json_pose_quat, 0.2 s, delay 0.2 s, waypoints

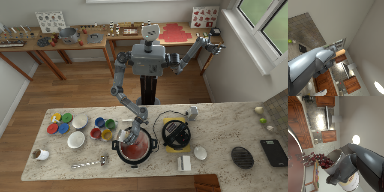R 735 -78 342, 61 -66 -45, 75 28 61, 62, tips 17 3 124, 27 80 125, 6 83 125, -16 84 121. L 13 541 544, 85 -40 35, -43 -90 1, 0, tips 57 -99 77, 25 -46 57, 6 -44 53, -14 -42 47. Base. Camera 922 70 1272, -51 -7 -86, -11 99 -1
{"right": {"position": [0.735, -0.078, 0.342], "rotation": [0.525, 0.601, 0.602, -0.021], "gripper": 0.062, "thumb": [0.017, 0.003, 0.124], "index": [0.027, 0.080, 0.125], "middle": [0.006, 0.083, 0.125], "ring": [-0.016, 0.084, 0.121]}, "left": {"position": [0.013, 0.541, 0.544], "rotation": [0.182, 0.559, -0.123, 0.800], "gripper": 0.000, "thumb": [0.057, -0.099, 0.077], "index": [0.025, -0.046, 0.057], "middle": [0.006, -0.044, 0.053], "ring": [-0.014, -0.042, 0.047]}, "base": [0.000, 0.000, 0.000]}

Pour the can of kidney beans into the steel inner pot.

{"right": {"position": [0.737, -0.061, 0.344], "rotation": [0.586, 0.530, 0.605, -0.100], "gripper": 0.048, "thumb": [0.018, 0.027, 0.124], "index": [0.026, 0.063, 0.122], "middle": [0.006, 0.074, 0.123], "ring": [-0.016, 0.080, 0.120]}, "left": {"position": [0.013, 0.541, 0.545], "rotation": [0.179, 0.559, -0.124, 0.800], "thumb": [0.057, -0.099, 0.078], "index": [0.025, -0.047, 0.056], "middle": [0.006, -0.047, 0.052], "ring": [-0.014, -0.043, 0.046]}}
